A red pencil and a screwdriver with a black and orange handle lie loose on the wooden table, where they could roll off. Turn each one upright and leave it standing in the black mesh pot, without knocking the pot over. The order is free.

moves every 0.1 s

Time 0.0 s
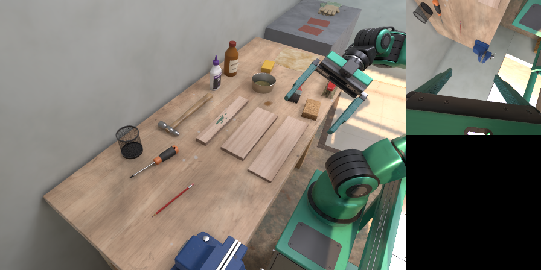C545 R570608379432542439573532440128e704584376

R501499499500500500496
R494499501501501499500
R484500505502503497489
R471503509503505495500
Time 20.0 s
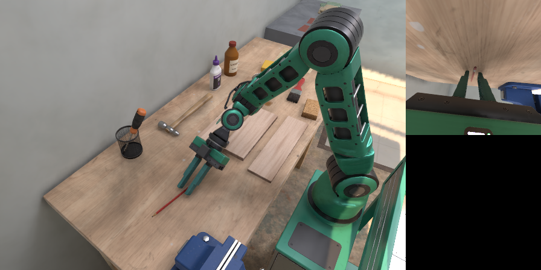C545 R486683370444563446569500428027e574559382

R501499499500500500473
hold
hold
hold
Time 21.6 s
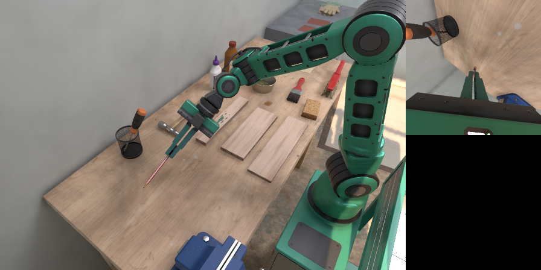C545 R474654388437568462577554467006e594552379

R470452534535480516500e491502496
R469452532537479515500e487503496
R468452530539478512500
R468455525540477510500
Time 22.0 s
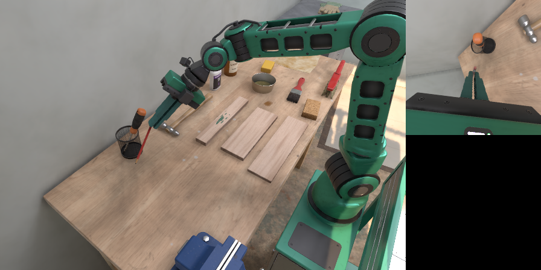C545 R461634402433572479567570525006e596551376

R468459521540476507500
R468463517539475505500
R468470511538475502500
R468475507539473501500
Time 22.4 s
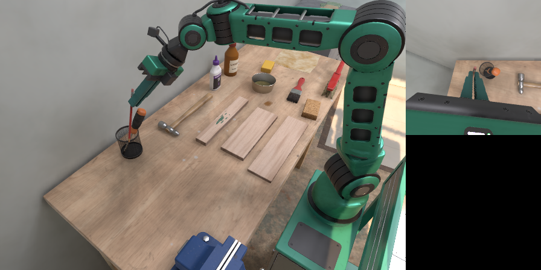C545 R447621409435576495544543578006e590553374

R471484502538474498500
R473491500537474496500e453517482
R479499496531477495500e456518482
R484505494526479495500
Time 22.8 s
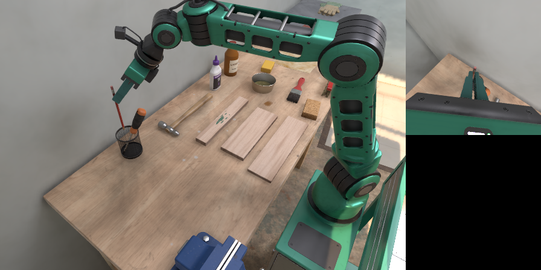C545 R436618409439579510512497599006e578557366

R490509495518486496500
R494511496511491497500
R499508498
R501503499502499500500
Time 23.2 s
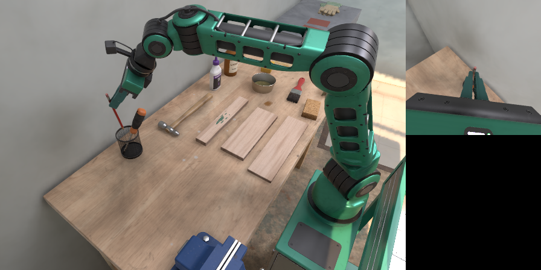C545 R434622408441579514501484599006e573559362

hold
hold
R502498499500500500500
hold
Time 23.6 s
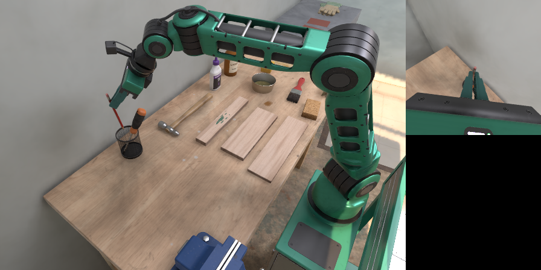C545 R434622408441579514501483599006e574559361

R502503498
R504512496
R505523496
R506531497500501500500
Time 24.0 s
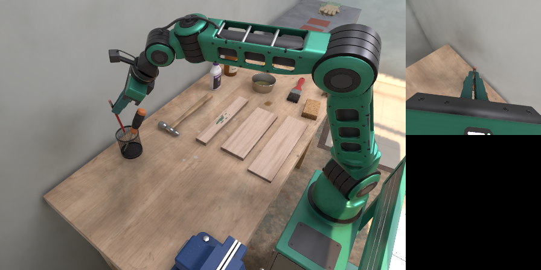C545 R435629408441579514501483599006e574559360

R504536498499501500500
R503537498499501501500
R502535499499502501500e475513496
R501529498
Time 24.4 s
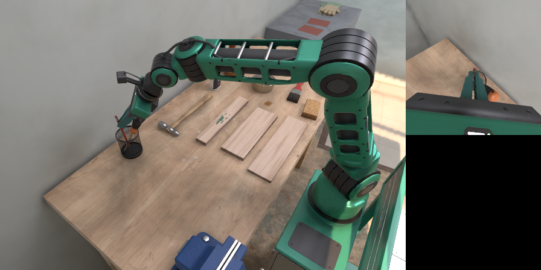C545 R435644407440579514503485599006e572560358

R499522499499502500500
R499516500
R499512500499501501500
R499509500499501501500
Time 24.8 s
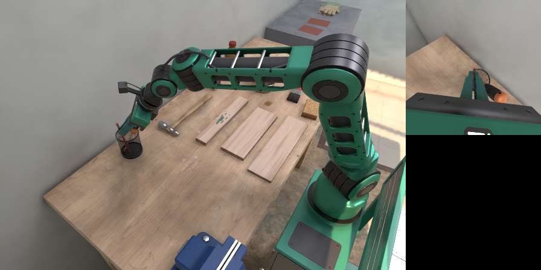C545 R434651408440579514505486599006e569562357

R499505499
R500502498
hold
hold
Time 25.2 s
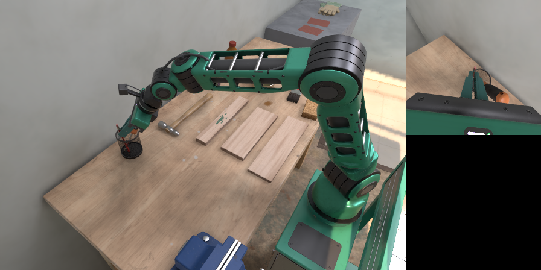C545 R434653408440579514505487599006e568563357

hold
hold
hold
R501497499
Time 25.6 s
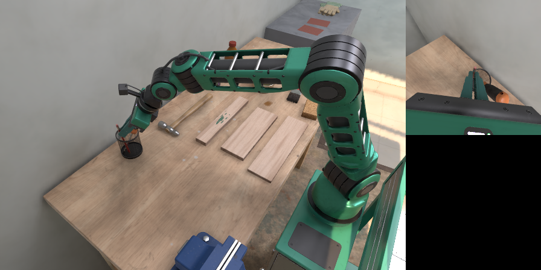C545 R434653408440579514505487599006e568563357

hold
hold
hold
R501498498500500500534
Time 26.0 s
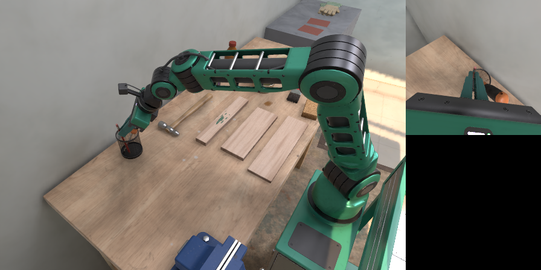C545 R434652408440579514505487599006e568563358

hold
hold
hold
hold
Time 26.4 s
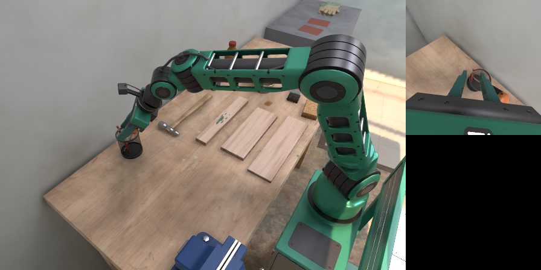C545 R434652408440579513505487599040e568563358

hold
R504494499
R509485497
R514472496
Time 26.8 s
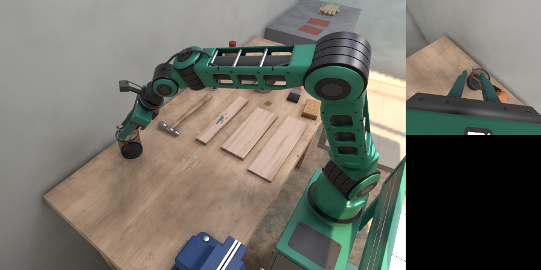C545 R436649407440579513505487599040e570562358

R519462494
R522454495501501500519
R524449493e518492504
R523449493500500500540e515494505
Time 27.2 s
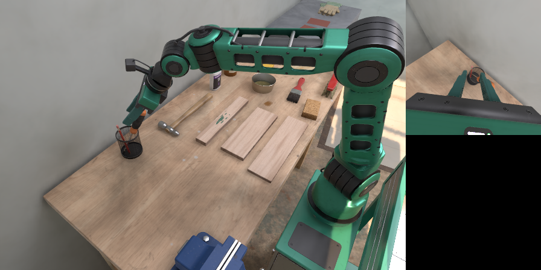C545 R444630405440579514506487599054e583556360

R520454494
R516463495500500500520
R512472496
R508481496
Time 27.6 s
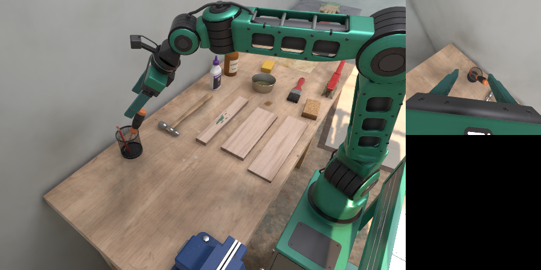C545 R450616404440579514506487599090e593552363

hold
hold
hold
hold
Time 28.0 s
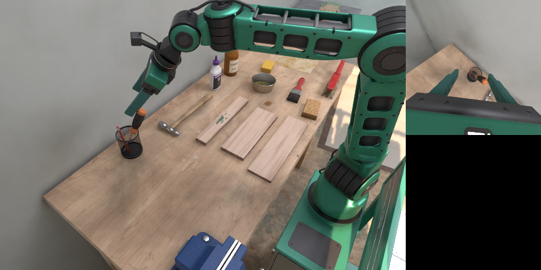C545 R450616404440579514506487599090e594552363

hold
hold
hold
hold
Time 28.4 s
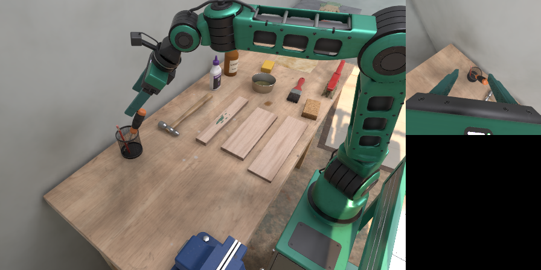C545 R450616404440579514506487599090e594552363

hold
hold
hold
hold
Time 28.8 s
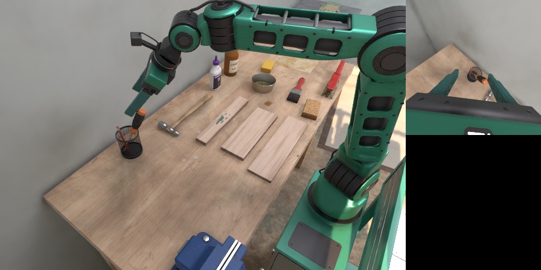C545 R450616404440579514506487599090e593552363

done
